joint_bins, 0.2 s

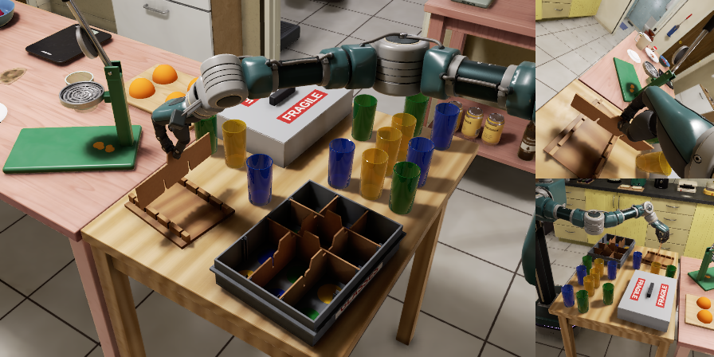R joints 83 11 -81 61 45 -68 56, 745 24 150, 9 -2 -100, 100 -3 9, 0, tips 15 40 123, 17 52 125, 6 52 124, -10 40 62, -21 38 55. Torso joints 638. Camera 130 726 832, 39 -67 -63, -87 -50 0

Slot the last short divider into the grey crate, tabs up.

128 144 130 162 136 128 114 1 128 128 128 128 128 128 128 128 128 128 128 128 128 128 128 127
